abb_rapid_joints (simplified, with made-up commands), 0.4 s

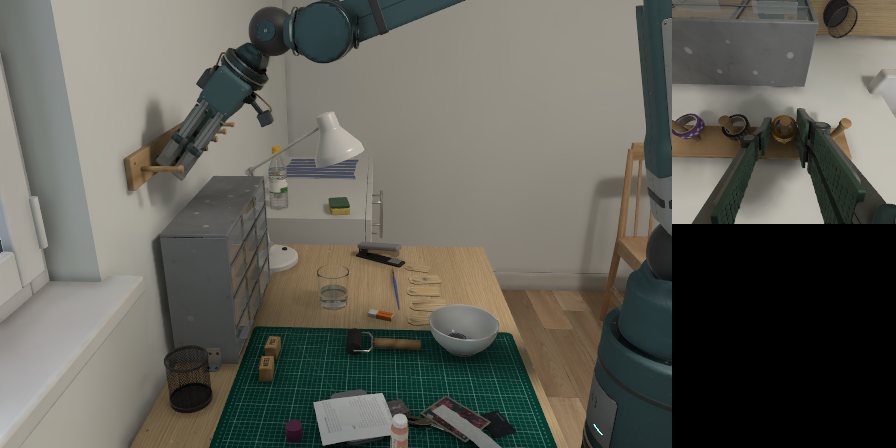R joints 6 14 111 5 50 -8, 979 -81 1189, 64 0 -77, 0 100 0, 42. Torso joints 92. Camera 598 989 1474, 7 -93 -36, -100 -7 -1
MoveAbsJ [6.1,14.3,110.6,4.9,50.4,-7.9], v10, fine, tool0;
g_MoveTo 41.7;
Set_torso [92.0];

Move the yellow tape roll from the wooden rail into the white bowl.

MoveAbsJ [6.1,13.8,110.2,4.9,50.4,-7.9], v10, fine, tool0;
g_MoveTo 29.8;
